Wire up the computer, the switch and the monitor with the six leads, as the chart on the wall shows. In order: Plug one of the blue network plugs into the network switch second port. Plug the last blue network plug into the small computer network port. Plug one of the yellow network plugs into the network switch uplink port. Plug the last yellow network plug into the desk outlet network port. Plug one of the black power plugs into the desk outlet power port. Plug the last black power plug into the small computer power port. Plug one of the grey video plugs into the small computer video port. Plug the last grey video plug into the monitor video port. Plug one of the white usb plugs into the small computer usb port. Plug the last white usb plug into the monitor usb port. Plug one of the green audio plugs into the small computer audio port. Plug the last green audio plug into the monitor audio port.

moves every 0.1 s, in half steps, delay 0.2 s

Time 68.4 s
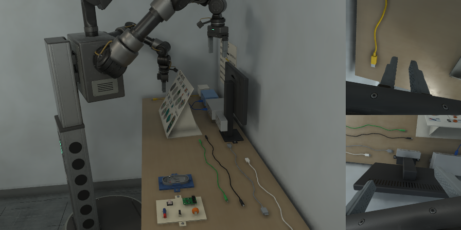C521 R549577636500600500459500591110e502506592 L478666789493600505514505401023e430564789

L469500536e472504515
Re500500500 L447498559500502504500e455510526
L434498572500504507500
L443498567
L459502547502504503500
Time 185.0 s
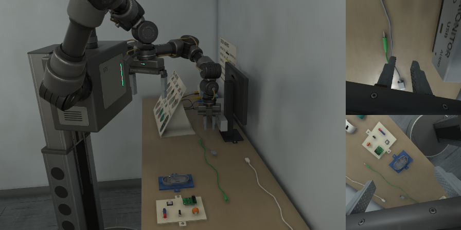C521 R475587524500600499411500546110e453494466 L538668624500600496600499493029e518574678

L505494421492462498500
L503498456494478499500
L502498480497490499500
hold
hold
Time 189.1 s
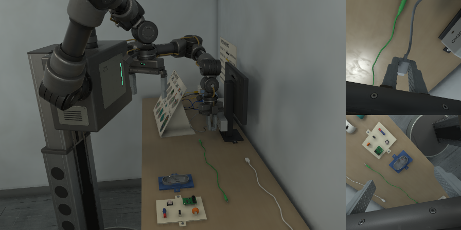C521 R475587524499600500411500546110e453494466 L540660614505599490593499535019e520571676

L493510552500442500500
L494520539500436500500
L501524542500432500500
L504522554500430500500
L504516566499428498500
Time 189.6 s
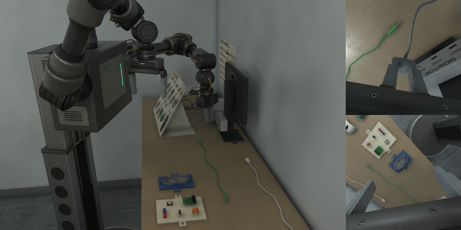C521 R475587524500600500411500546110e453494466 L538659632508599492571500571019e509571690

L500508571499428498500e464500532
L498506565500434500500e469496526
L499506555502440499500
L502516541502454499500
L508524528502470499500
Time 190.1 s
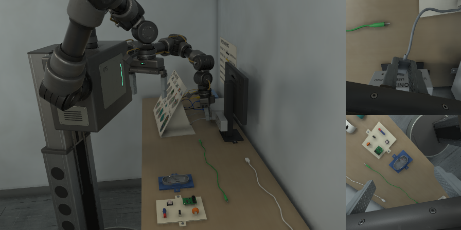C521 R475587524500600500411500546110e453494466 L539662646511599497523500597019e501573697

L512532516500484500500
L517530508
L514520503
hold
hold
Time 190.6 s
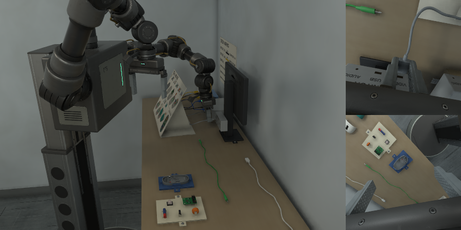C521 R475587524500600500411500546110e453494466 L541668654512599501493500600019e500575698

hold
hold
L504500500
L506500498
L509500499
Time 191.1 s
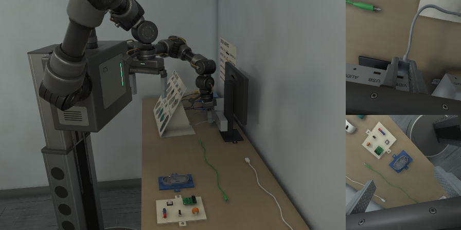C521 R475587524500600500411500546110e453494466 L542669655512599501493500600019e500576698

L510498501
L512498500
L512500500
L514500500
L515500502499498498500
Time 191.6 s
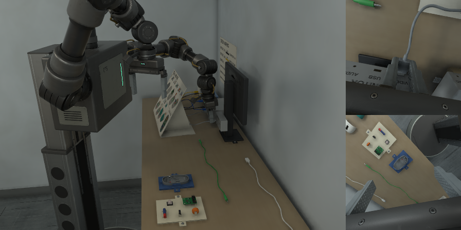C521 R475587524500600500411500546110e453494466 L544669655511599501493500600019e501576697

L519500500
L522500501
L524500501
L524500501
L526500500
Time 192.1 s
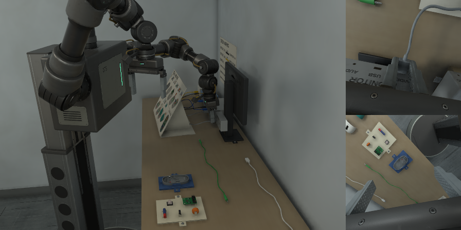C521 R474587524500600500411500546110e453494466 L545669655510599501492500600019e502576696

L529500501
L534500502
L506504501500500500500
hold
hold
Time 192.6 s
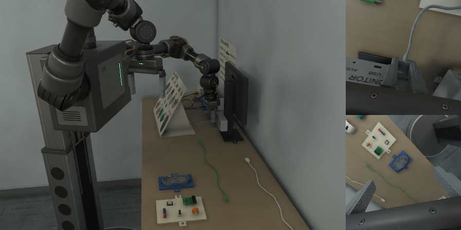C521 R473587524500600500411500546110e453494466 L546669655509600501492500600019e504576695

hold
hold
L507504500
L503502501500500500500
hold
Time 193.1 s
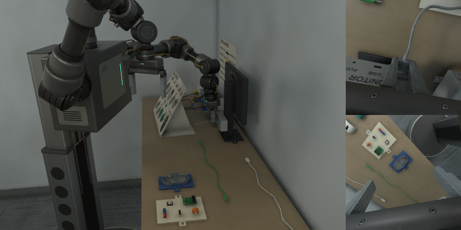C521 R474587524500600500411500546110e453494466 L546669655509600501492500600019e503576695

hold
hold
L500500500
hold
hold
R500500500
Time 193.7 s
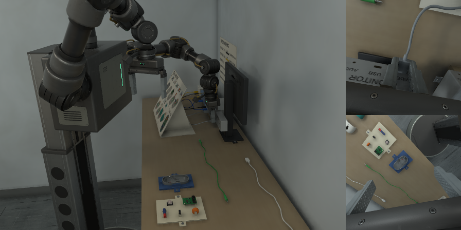C521 R474587524500600500411500546110e453494466 L546669655509600501492500600019e503576695

L500500500500500500510
hold
hold
hold
L500498500
L500486500
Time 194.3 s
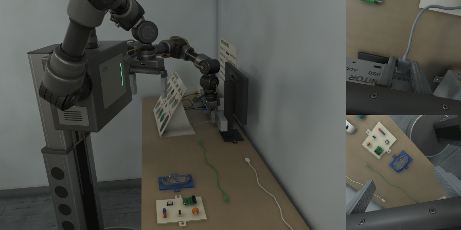C521 R475587524500600500411500546110e453494466 L546669655509600501492500600029e503576696

L501474497
L499468491500504500500
L495470482500508500500
L492478465499514503500
L487490446499522503500
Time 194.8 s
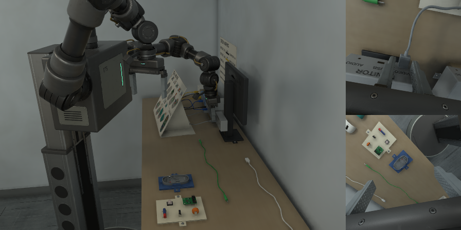C521 R475587524500600500411500546110e453494466 L546665654509600501493500600029e503574696

L486502421499534503500
L485512401500544504500
L490514386500550504500e568506424
L497514383502552506497e570500413
L511508379502558506500e574488396
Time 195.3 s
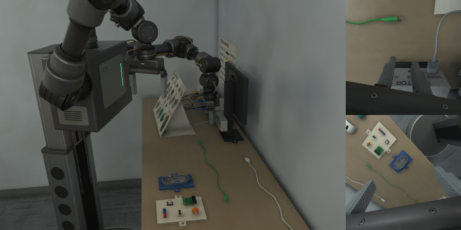C521 R475587524500600499411500546110e453494466 L542664636506600499520500598029e510575689

L521502380503562505500e571480384
L532498378503566505500e568482375
L536500381503564505500
L545504391505562504500
L554504402505558504500
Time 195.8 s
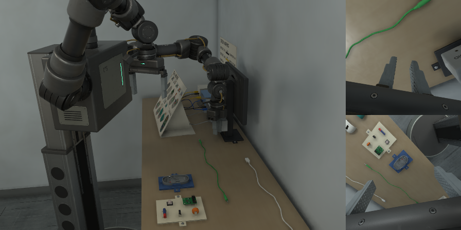C521 R475587524500600500411500546110e453494467 L546665609501600499562500578026e527572662

L570504416507556503500
L582504424507554503500
L590504434507554503500e509496360
L591504442507550500500e496498358
L578500455506540498500e489508377
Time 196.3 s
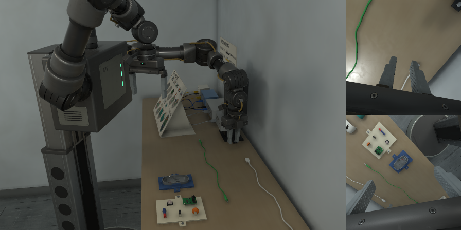C521 R475587524500600499411500546110e453494467 L562667584497600505594501534026e534572630

L555500470506528498500e484514404
L528500487e489514448
L511500495502506499500e497504481
Re498502501 Le502500499
L499498503
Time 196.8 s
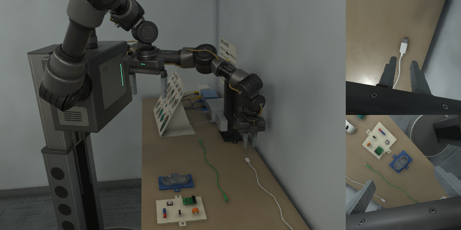C521 R475587524500600500411500546110e453494467 L576667575498599510600501509026e532574602

hold
hold
hold
L499520503499498498500
L498542504
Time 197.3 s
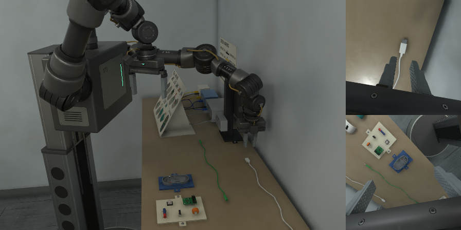C521 R475587524499600500411500546110e453494466 L576667575499599510600501508026e532574602

L497562507500498500500
L499566506500498500500
L499564506
L499554506
L499538506
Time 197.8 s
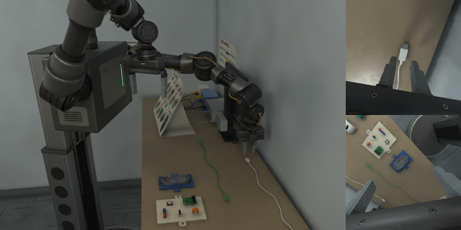C521 R475587524500600500411500546110e452494466 L576679576499599510600500509026e531581601

L499526503
L500514500
hold
hold
L500498500500500500474
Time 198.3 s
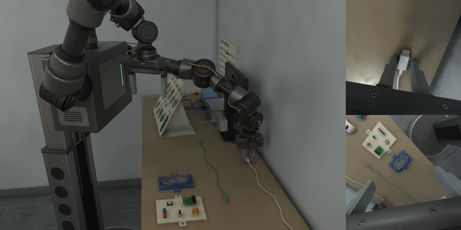C521 R475587524500600500411500546110e452494466 L576687577499599510600500510026e529589599

hold
hold
hold
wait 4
L498482501
L497464502
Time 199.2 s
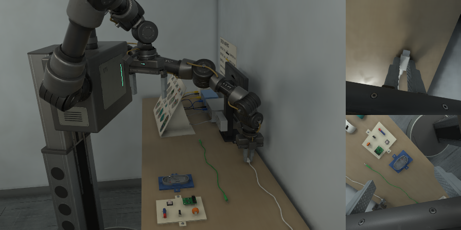C521 R475587524500600500411500546110e452494466 L576687577499599510600500510015e529589599

L492454505
L482458509500502500500
L465462520500506500500
L448464533500508500500
L429468552500508500500e511450607
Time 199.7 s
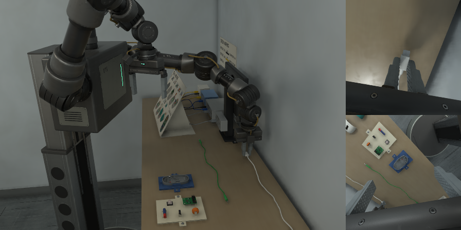C521 R475587524500600500411500546110e452494466 L574679578499599510600500509015e532582605

L419470567499508503500
L423472577499508503500
L432474580499506503500
L442478584501506502500
L447478588
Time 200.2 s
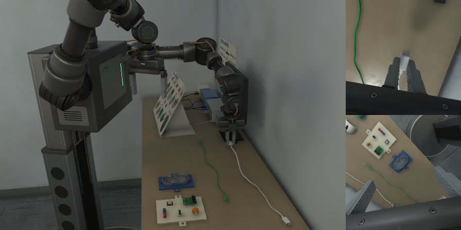C521 R475587524499600500411500546110e453494466 L557670593501600510600499501015e534571631

L450478593501506502500
L452476604501506502500e466476607
L457478612501510502500e457478608
L461480619500512500500e446480612
L468482617500516500500e440486607
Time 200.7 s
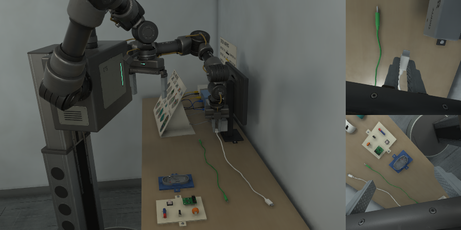C521 R475587524499600500411500546110e453494466 L544665617501599510600500496015e529566657

L477484614500520500500e435488600
L483490615501526502500
L488494612501534502500
L492498614500544500500
L495504616502554499500
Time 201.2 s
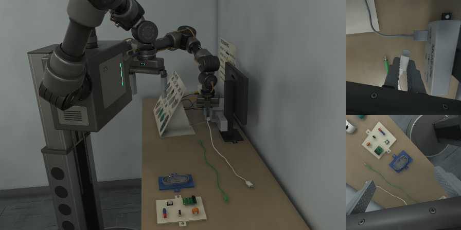C521 R475587524499600500411500546110e453494466 L538661646502600510598500478015e514562683

L498510613502562499500
L498516605502570499500
Re500502500 L500522594502574499500e426532551
L499526588502574499500e433532544
L495526586502574499500
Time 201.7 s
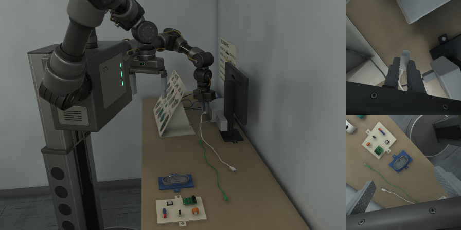C521 R475587524500600500411500546110e453494466 L538663673507599507575500433015e494566702

L490524582501572497500
L489520573501566497500
L489516561501556497500
L497518544502540499500
L505526527500524500500
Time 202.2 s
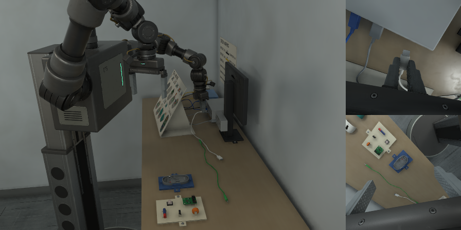C521 R475587524500600500411500546110e453494466 L536669693511599502524499403015e479572711

L515532512500512500500
L518532505
L513520501
hold
hold
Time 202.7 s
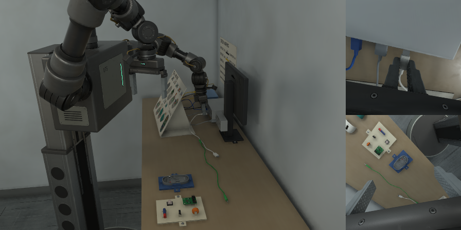C521 R475587524500600500411500546110e453494466 L539676698511599501508500400015e480573711

hold
hold
hold
L503500501
L506500501
L510500501
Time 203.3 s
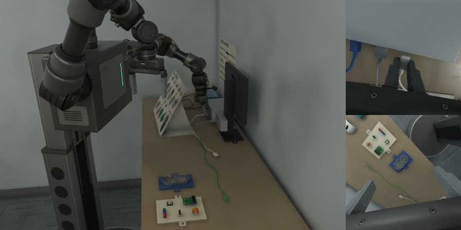C521 R475587524500600500411500546110e453494466 L539676698512599501509500400015e481574710

L510500501
L512500500
L513500501
L514500500
L517500501
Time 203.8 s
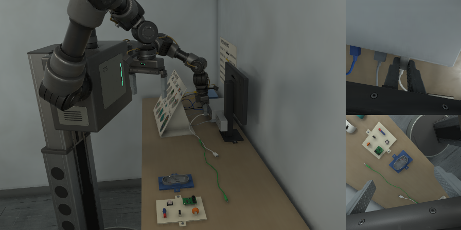C521 R475587524500600500411500546110e453494466 L541677699511599501509500400015e483574710

L520500502
L523500502
L525500503
L530500502
L525500503
